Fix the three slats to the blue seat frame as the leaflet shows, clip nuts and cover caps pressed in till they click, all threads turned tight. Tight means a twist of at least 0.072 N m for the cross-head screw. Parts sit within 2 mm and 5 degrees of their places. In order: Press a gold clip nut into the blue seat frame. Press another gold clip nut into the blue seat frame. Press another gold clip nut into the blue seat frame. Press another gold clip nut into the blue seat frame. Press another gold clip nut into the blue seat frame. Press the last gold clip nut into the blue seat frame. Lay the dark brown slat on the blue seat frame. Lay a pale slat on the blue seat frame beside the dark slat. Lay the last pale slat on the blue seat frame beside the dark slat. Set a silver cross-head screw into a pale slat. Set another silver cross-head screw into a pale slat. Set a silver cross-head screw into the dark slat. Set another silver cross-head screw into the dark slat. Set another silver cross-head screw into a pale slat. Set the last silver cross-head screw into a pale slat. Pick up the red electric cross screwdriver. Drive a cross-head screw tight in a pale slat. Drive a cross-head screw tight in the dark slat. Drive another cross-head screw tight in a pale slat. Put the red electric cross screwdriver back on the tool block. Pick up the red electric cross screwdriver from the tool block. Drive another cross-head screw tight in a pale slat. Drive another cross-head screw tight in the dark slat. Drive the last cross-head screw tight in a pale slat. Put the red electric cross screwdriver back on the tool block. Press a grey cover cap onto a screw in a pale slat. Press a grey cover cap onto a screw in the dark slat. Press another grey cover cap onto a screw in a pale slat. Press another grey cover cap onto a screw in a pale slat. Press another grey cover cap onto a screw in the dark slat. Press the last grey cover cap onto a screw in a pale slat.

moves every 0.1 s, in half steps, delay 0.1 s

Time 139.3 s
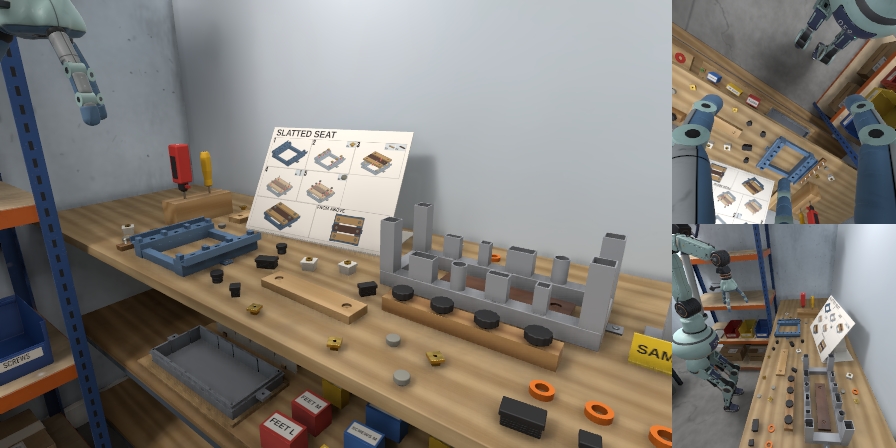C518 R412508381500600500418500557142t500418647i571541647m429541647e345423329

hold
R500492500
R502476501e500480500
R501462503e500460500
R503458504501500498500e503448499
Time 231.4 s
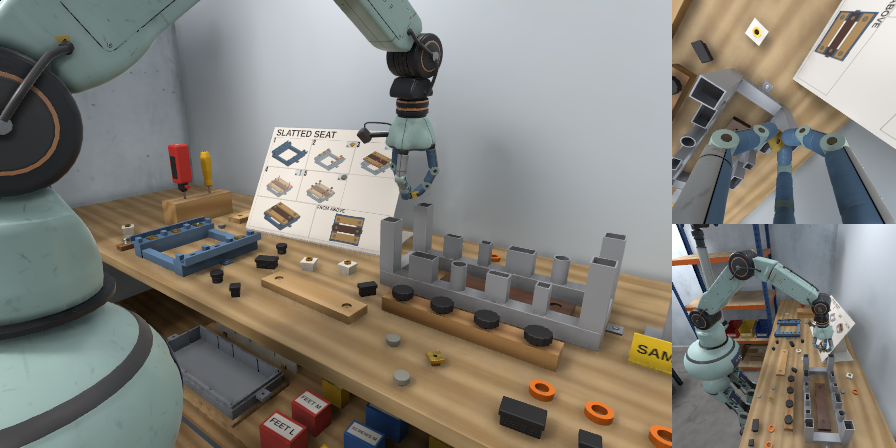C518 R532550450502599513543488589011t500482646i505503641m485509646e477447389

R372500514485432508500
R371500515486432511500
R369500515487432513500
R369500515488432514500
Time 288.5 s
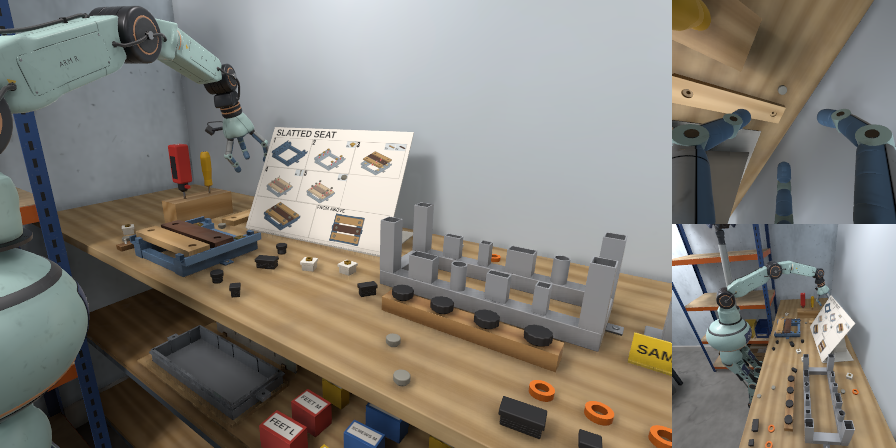C518 R432552562519594527551467580084t500450646i543525646m457525646e398474464

R518530478479438492500
R506530488480432490500
R492528503482428491500
R483526512481428493500
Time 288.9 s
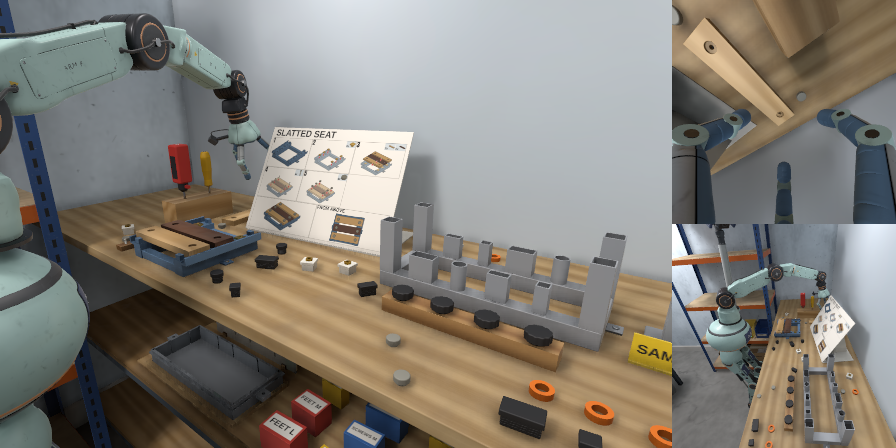C518 R434558559514597521511477597084t500450646i543525646m457525646e400477464

R483526507481426493500
R484528496482426495500
R488530480480426499500
R496534464479430501500
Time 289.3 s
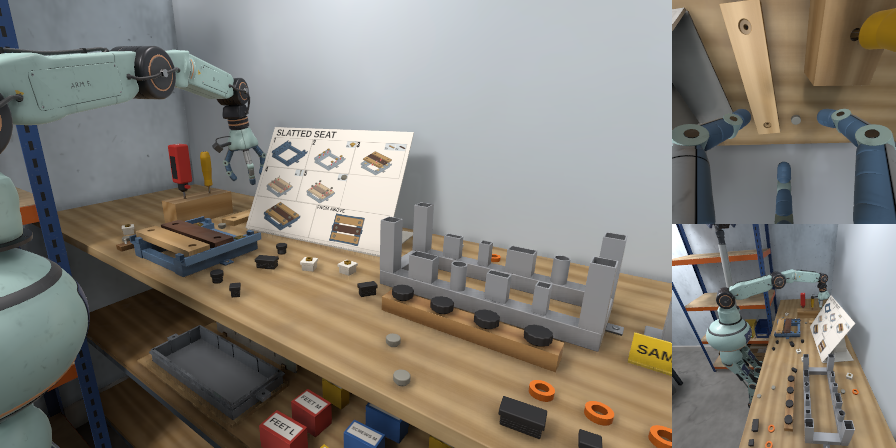C518 R430565558507599512451493587084t500450646i543525646m457525646e400493468

R500540451480430503500
R502546443481434506500
R504546457488454505500
R503542477494474504500
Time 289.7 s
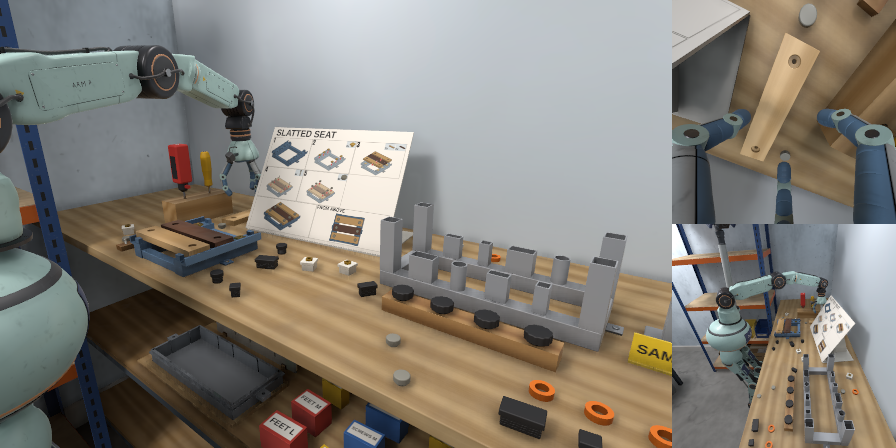C518 R430573549501600502420500560084t500450646i543525646m457525646e402491467

R500524491
R499508497497498501500
hold
R500502500500500500500
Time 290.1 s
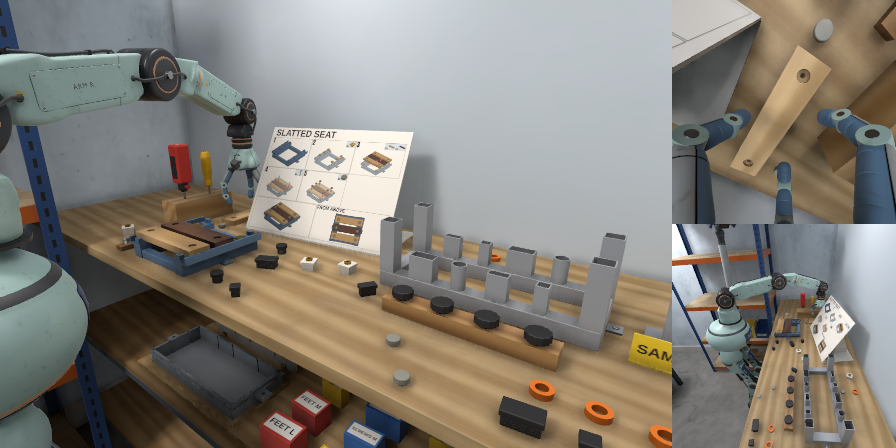C518 R430577547500600500416500553084t500450646i543525646m457525646e403493467

hold
hold
R502522505500502500500
R506546510
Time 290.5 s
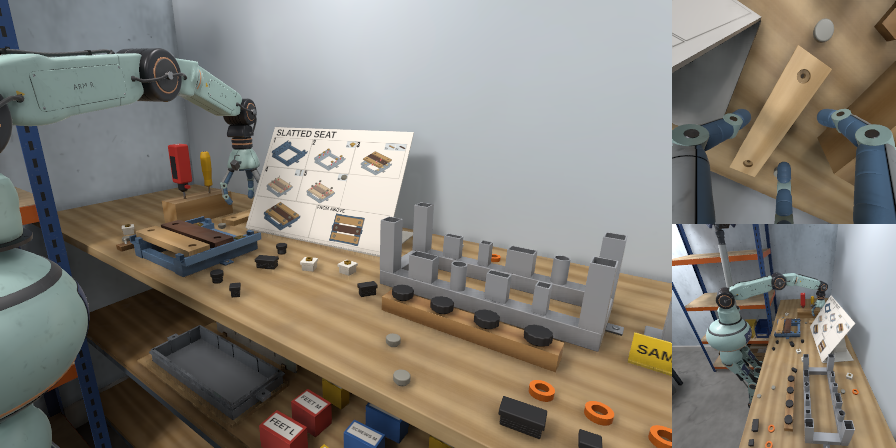C518 R430577547500600500416500554084t500450646i543525646m457525646e403492467

R506554510500502500500
R504542506
R502522501
R500508500
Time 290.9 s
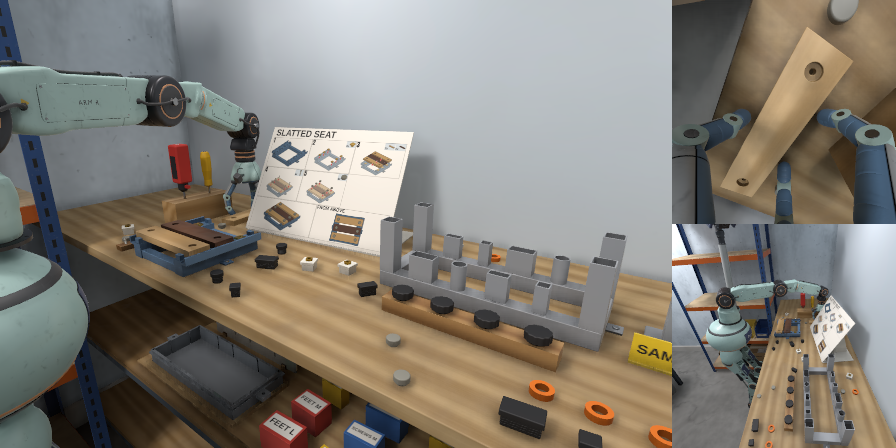C518 R431588548500600500416500555084t500450646i543525647m457525646e404505468

hold
Rt500506500i495497500m505497500
Rt500512500i490494500m510494500
R500498500t500512500i490494500m510494500
Ri490494500m510494500
